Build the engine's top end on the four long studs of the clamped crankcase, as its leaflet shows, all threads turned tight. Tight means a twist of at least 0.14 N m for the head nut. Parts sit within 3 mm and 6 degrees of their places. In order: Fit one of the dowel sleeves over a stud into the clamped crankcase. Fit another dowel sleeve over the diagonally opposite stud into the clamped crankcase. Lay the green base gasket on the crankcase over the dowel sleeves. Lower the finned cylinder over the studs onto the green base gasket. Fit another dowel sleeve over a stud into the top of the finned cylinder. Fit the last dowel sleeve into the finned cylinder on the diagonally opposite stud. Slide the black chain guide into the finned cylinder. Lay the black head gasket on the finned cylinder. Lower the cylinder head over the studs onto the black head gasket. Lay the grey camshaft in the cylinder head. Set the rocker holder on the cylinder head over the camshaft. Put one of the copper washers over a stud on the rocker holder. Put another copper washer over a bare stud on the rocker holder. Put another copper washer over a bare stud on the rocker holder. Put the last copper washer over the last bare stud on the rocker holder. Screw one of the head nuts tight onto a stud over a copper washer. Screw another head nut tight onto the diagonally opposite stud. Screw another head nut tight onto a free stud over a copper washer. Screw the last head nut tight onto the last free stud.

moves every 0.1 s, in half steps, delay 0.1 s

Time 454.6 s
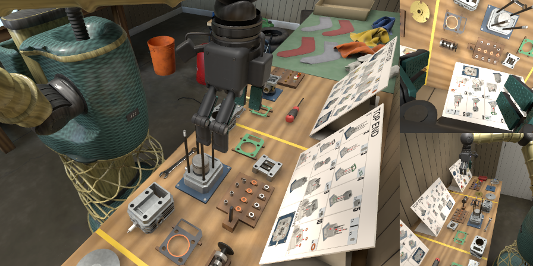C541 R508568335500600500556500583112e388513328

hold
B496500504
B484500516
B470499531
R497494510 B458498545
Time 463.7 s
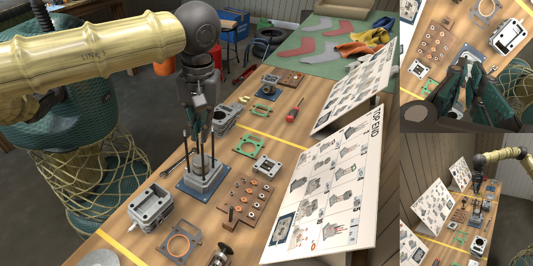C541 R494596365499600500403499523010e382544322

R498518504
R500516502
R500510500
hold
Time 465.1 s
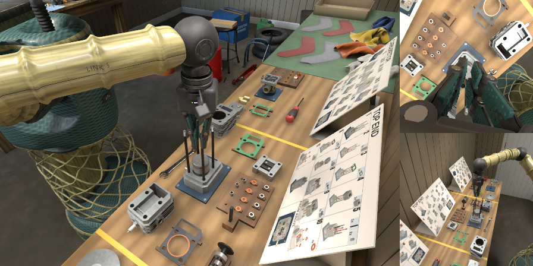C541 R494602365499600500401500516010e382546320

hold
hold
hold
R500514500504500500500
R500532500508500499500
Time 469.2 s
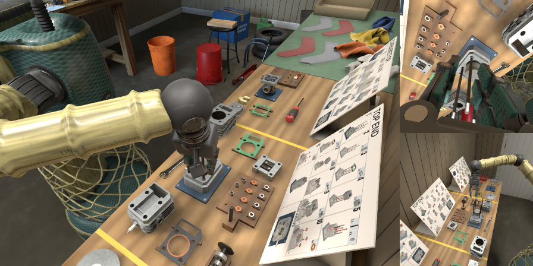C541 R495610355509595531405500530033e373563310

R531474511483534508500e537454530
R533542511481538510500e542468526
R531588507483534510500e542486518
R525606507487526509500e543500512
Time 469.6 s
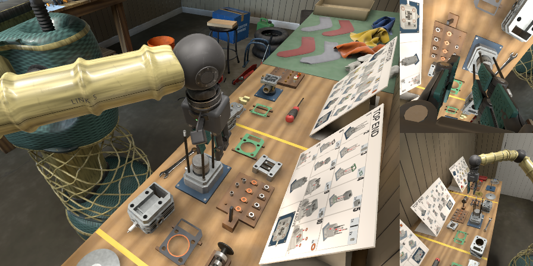C541 R502604357509598516415499553033e380552316

R521614508489524507500e543506510
R519614508489524507500e549508513
R519606508491522509500e551508513
R517594506493520507500e549510513
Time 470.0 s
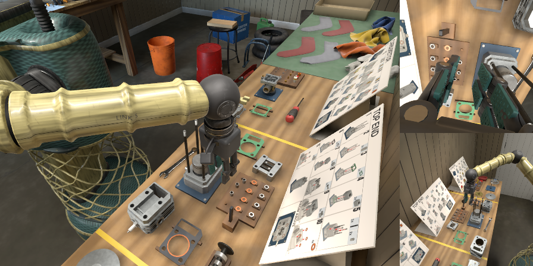C541 R507628359505600506427499569033e391552320

R512572505493516505500e539508512
R508548505496510504500
R504526502498506502500
R502514502498504500500
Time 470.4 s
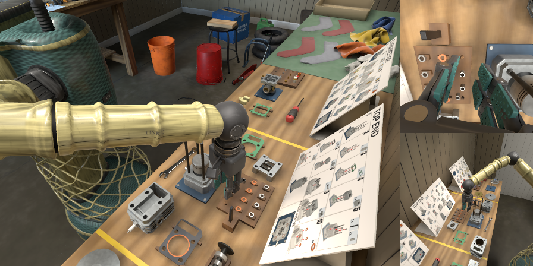C541 R510644360500600501436499577033e400554323

hold
hold
hold
R500510500500502500492
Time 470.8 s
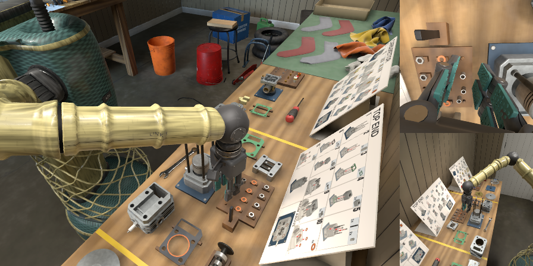C541 R510646360500600500438500578033e401554323

R500522500500506500484
R500530502500508500500
R500532502500506500500
R500526502e506514497
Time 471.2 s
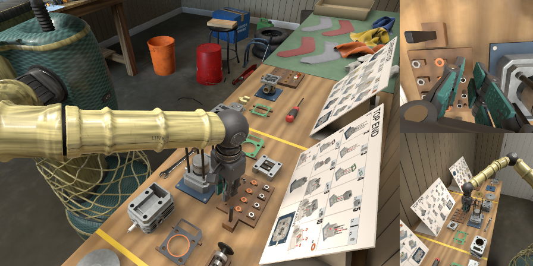C541 R510651360500600500441500581017e402555323

R500520500
hold
R500502502
R500500502500500500491
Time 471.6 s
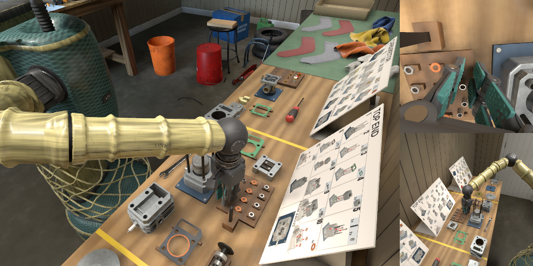C541 R510655360500600500442500581017e403557323

hold
hold
hold
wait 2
R500480502
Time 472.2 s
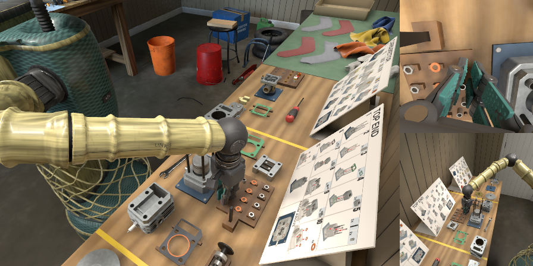C541 R510655360500600500442500581010e403557323

R500454502
R500422502e481474504
R500398502e477468506
R500384500e477462510
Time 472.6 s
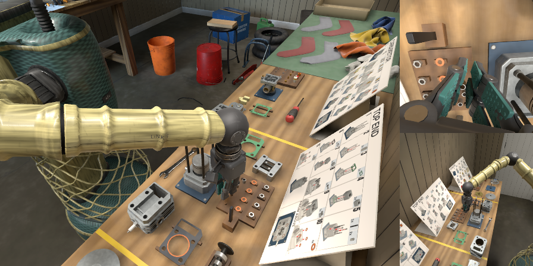C541 R510646360500600500442500581010e401554323

R500376500e478460514
R500372502e482458518
R497374506500506500500e484458520
R490384519500524500500e483452524
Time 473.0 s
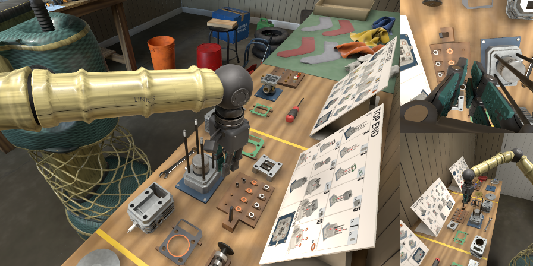C541 R510619360500600500442500581010e396545326

R478398534500542502500e479446528
R469428547500558502500e477448530
R464460555500568502500e475452528
R464482555500572500500e475456526
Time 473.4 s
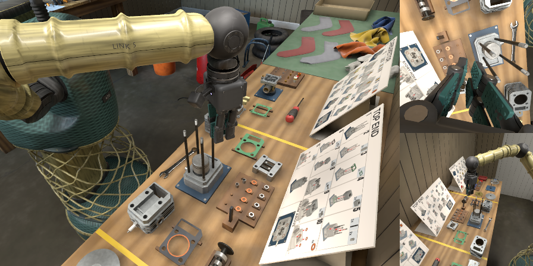C541 R506597366500600500468500595010e391534331

R462492554500572500500e475456528
R462496558502572500500e475458530
R462498556502572500500e476456534
R462498554500574502500e476454538
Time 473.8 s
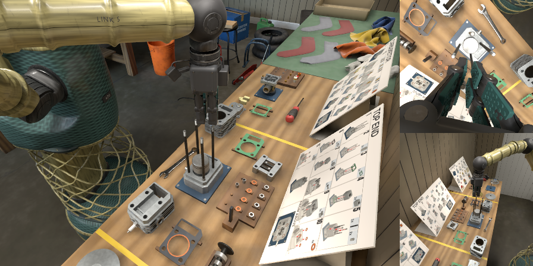C541 R497595379500600500522500597010e385524337

R462498554500572502500e478454540
R467502551502564500500e480460538
R474508540502552500500e485466533
R486516523502530500500e494482519
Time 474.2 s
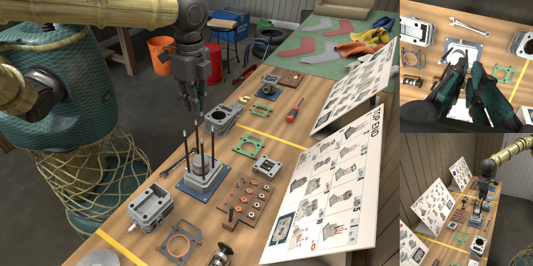C541 R489595390500600500569500573010e379514346

R495522510500512500500e502498504
R500518502500502500500e504504498
R500510500
hold
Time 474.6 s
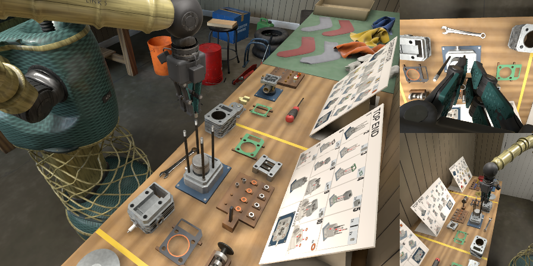C541 R487599393500600500578500562010e379512348

hold
hold
R500502502
R500506502
R500510502
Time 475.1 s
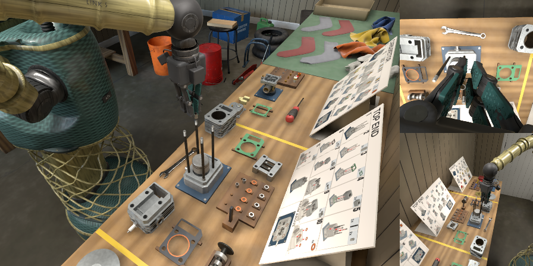C541 R487600393500600500578500562010e379512348

R500510500
R500510500
R500510500
hold
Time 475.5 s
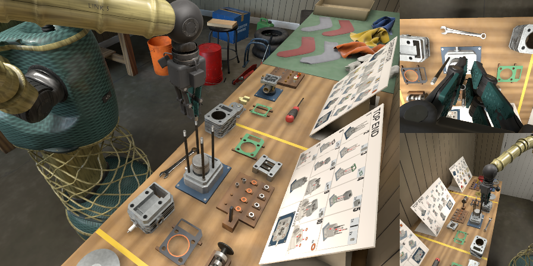C541 R487602393500600500578500562010e380513348

R500502502
R500500502
hold
hold
R500514502498500500500
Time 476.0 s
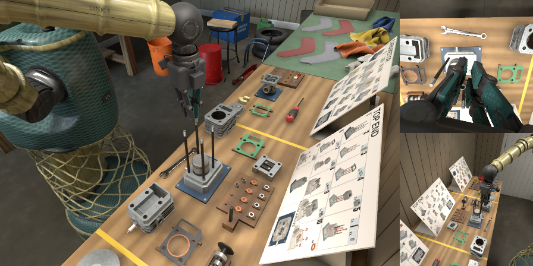C541 R487603393500600500578500562010e380513348

R500532502494500495500e506500501
R500542502487500491500e503492510
R498544502482500484500
R498546504476500481500
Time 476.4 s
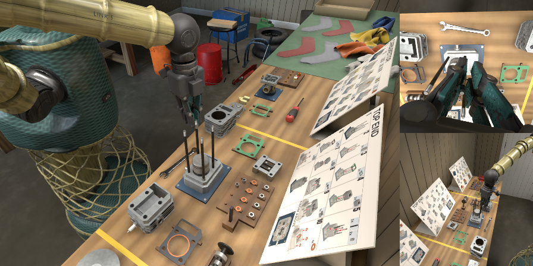C541 R487610393505600494578500562010e381512349

R500546504476500481500
R500548504476500481500e512462560
R500548504478500482500e518466562
R500550502483500486500e527476553
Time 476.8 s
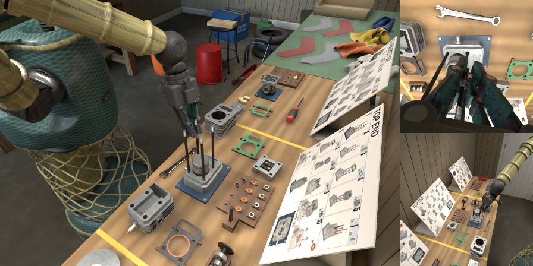C541 R487621394519595476578500562010e383504361

R500554502489500491500e534488538
R500560502
R500562502
R500560500e541512510
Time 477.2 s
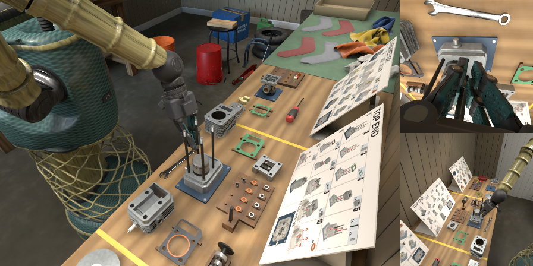C541 R487633394524592469578500562010e390501370

R500554500e540514506
R500542502e532510505
R500528502e522506504
R500512502
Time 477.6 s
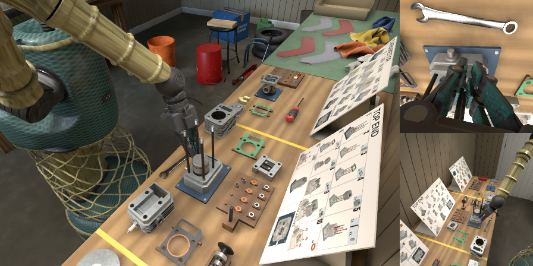C541 R487644394524592469578500562010e398504372

hold
hold
R500500502500500500507
hold
hold
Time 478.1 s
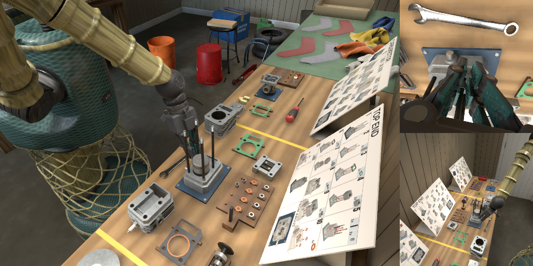C541 R487645394524592469578500562010e400504373

hold
hold
hold
R495486508
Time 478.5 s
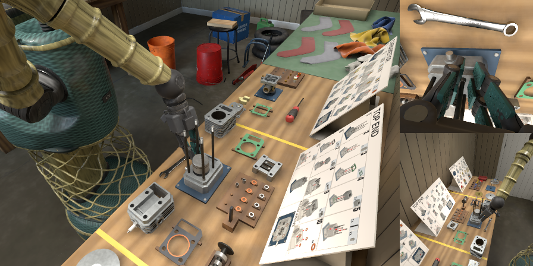C541 R487645394524592470578500562017e400504373

R488472517
R479458526e463482504
R475450532e455480505
R477456528e461482506
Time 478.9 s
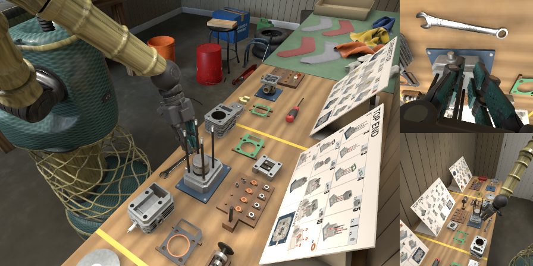C541 R483638398525592469578500562017e395501374

R484468522e474488503
R493484511
hold
hold
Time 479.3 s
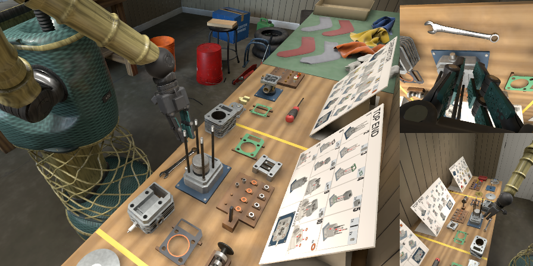C541 R480632402524592469578500562017e389498375

hold
hold
B499500495
B499500484
B500500474
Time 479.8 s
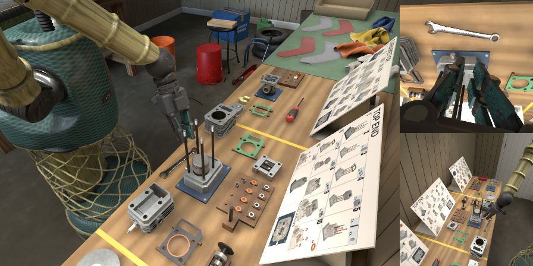C541 R480633401524592469579500562017e388499374

B500500474
R500500498 B500500485
R502500502
hold
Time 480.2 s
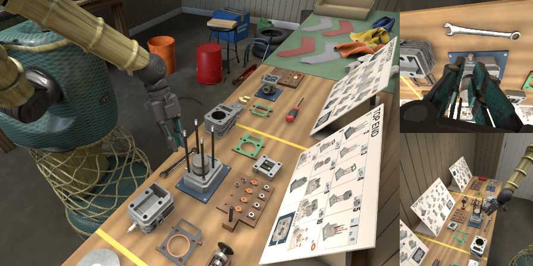C541 R474632392522592468582500557017e380499372

hold
R498498500
hold
hold
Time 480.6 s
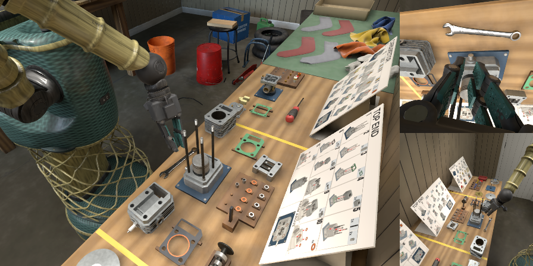C541 R474632393522592468583500556017e381499372

R500482500500500500512
R500460500500500500538
R500432502e453492489
R500414502500500500540e441494484
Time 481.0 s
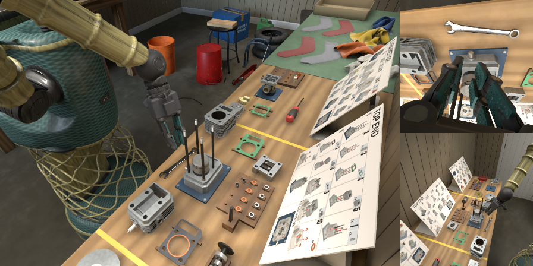C541 R474628393522592468583500556031e377498372

R500404500500500500527e442498482
R506402503500504500533e457518453
R529410515504516504500e506532446
R558428524509528507511e554518487
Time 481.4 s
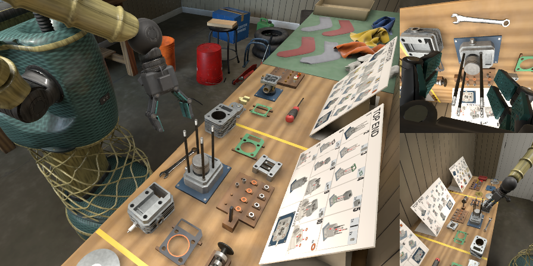C541 R474608393522592468583499556093e366498365

R588464539513540507500e597500538
R603500553514550505500e624500563
R605538551516550506500e632514562
R598564544516546504500e626528549
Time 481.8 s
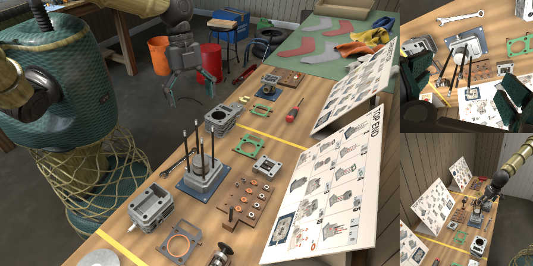C541 R491599401509596472596500530104e384501370

R588578539514542499500e615536540
R584584541514540497500e607542533
R582586541514540497500e601548531
R583588537512540497500e595554530
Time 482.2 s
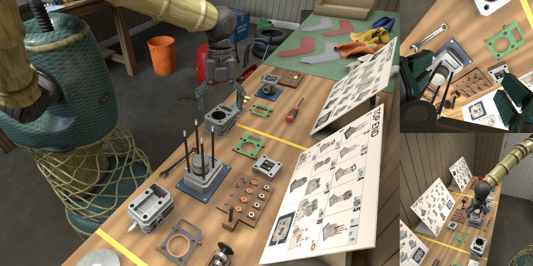C541 R511614411499598482600501497104e410508380

R584588539513540495500e592560528
R582586541513540493500e586560527
R578584538513538493500e578560526
R575578534511536493500e570558525
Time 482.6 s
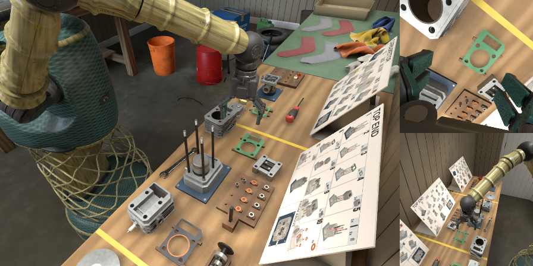C541 R529633420496600492594501466104e430521387

R560562526509528493500e550548519
R542546520507520493500e535534514
R523528512505512494500
R514514505502506496500
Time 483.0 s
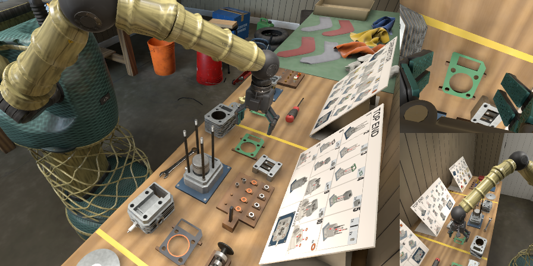C541 R542646426498600499585501447104e442531392

R506506503
hold
hold
hold
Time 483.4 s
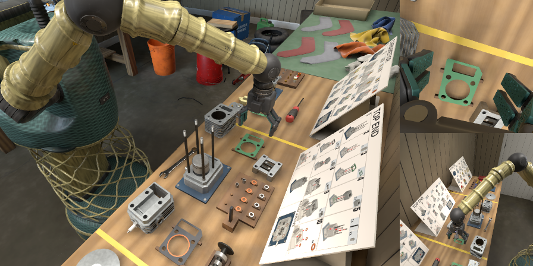C541 R544648427500600500583500445104e444533392

hold
hold
R500502498
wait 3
R502514504500500500491
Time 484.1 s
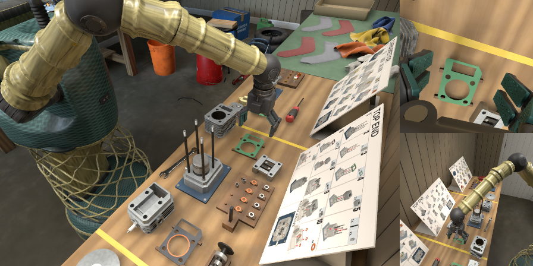C541 R544648426500600500583500445104e444533392

R501530506500500500482
R501540508
R501540506e516520504
R502532504e512518501
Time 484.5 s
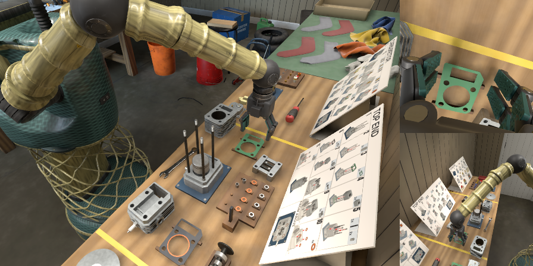C541 R544654427500600500583500445086e446535393

R500524502e508512501
R498512500e504504500
Re502500500
R500500500
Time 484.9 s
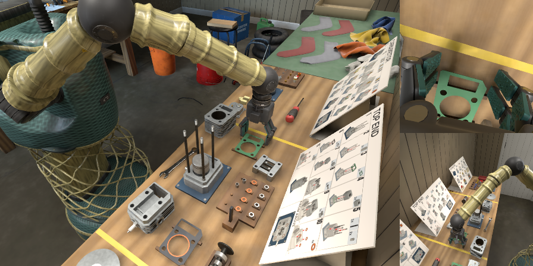C541 R544660428500600500583500445086e448538394

R500500502500500500478
hold
hold
hold
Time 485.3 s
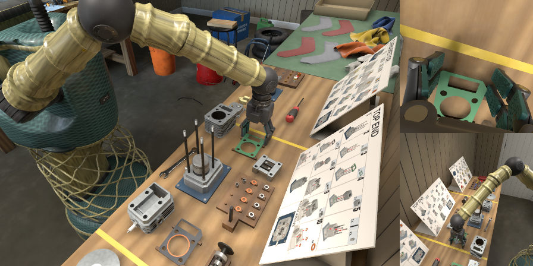C541 R544660428500600500583500445077e448538394

hold
hold
R500480500
R500456500
R500424500e476470496
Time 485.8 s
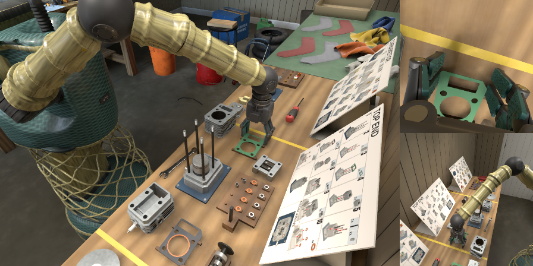C541 R544658428500600500583500445076e447537394

R500400500e468462495
R500384500e464456500
R498376502e464458502
R498376500e466460502
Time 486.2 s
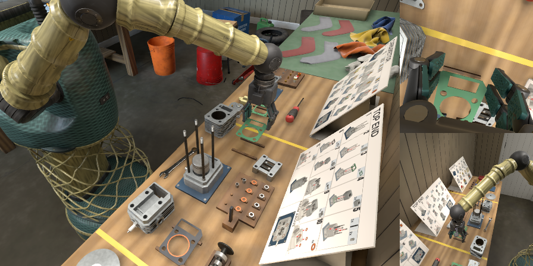C541 R544638428500600500583500445076e440529393

R496376498e465462504
R483382486e456460495
R463394472e446456482
R437424449e430454461
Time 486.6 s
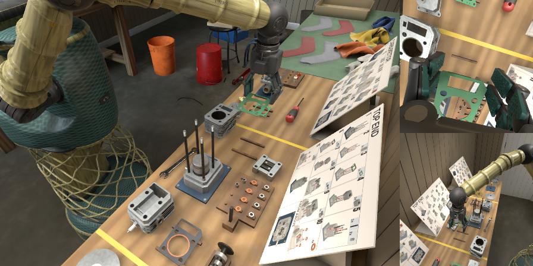C541 R543611427500600500583500445076e431519393

R416458433e417458445
R405484424e412464437
R402496422e410472434
R401500423e410478436
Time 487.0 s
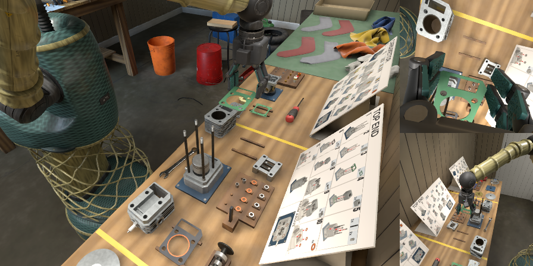C541 R526599413501600500583500445076e413510382

R407502426e414484441
R420504437e427490450
R438510453e445496464
R466518474e474500481
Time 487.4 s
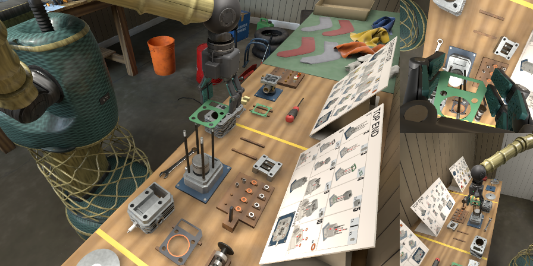C541 R506599397501600501583500445076e394506368

R489522491e499504494
R500518498e506502499
R500512500e506502501
Re502500500
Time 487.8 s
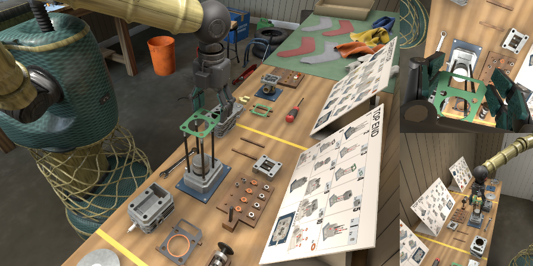C541 R502603393500600500583500445076e391506366

R500502502
hold
hold
hold
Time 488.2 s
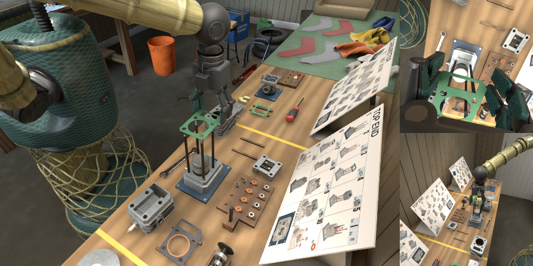C541 R502604393500600500583500445076e391506366

hold
R502508500
R502518500
R500534500e511508495
R500550502e517512494
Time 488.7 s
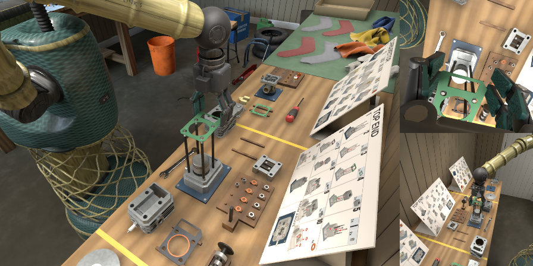C541 R502607393500600500583500445076e392506366

R500562500e521514494
R500570500e525516494
R500572500e527518495
R500572500e529518495
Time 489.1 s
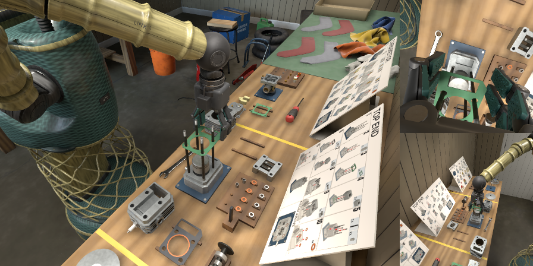C541 R502621393499600500583501445076e397510364

R500572502e531518495
R500570502e530518497
R500566500e530520499
R500560500e526518499
